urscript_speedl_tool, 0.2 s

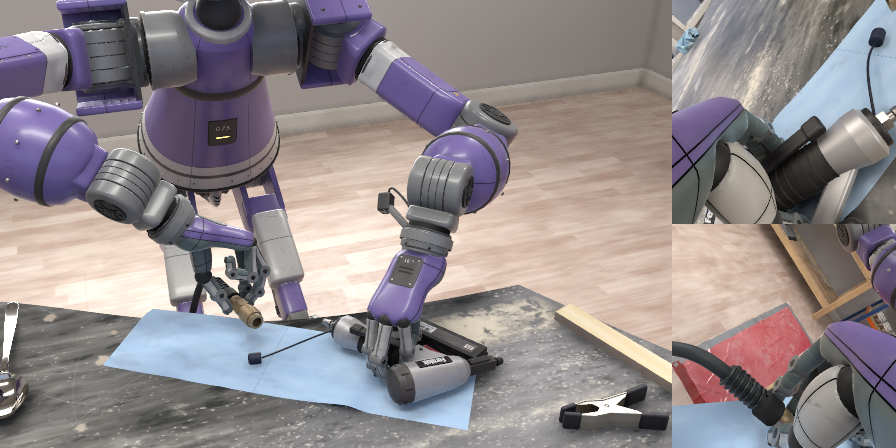R -142 581 830, 19 96 -20, 82 -4 57, 13, tips 12 31 124, 24 59 126, 4 60 123, -10 43 56. L 68 615 749, 8 100 -6, 56 0 83, 43, tips 15 -19 124, 24 -78 126, 8 -77 125, -10 -40 64. Camera 633, -1 49 87, 100 2 0

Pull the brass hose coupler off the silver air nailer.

speedl(in_tool([-0.052, -0.173, 0.011, 0.02, 0.09, 0.44]), a=5) # right
rq_move(255) # right
set_thumb([0.000, 0.000, 0.000]) # right
set_index([0.000, 0.000, 0.000]) # right
set_middle([0.000, 0.000, 0.000]) # right
set_ring([0.000, 0.000, 0.000]) # right
speedl(in_tool([0.000, 0.000, 0.000, 0.00, 0.00, 0.00]), a=5) # left
rq_move(127) # left
set_thumb([-0.001, -0.008, -0.001]) # left
set_index([-0.001, 0.012, 0.000]) # left
set_middle([-0.004, -0.005, -0.001]) # left
set_ring([0.000, 0.001, 0.011]) # left
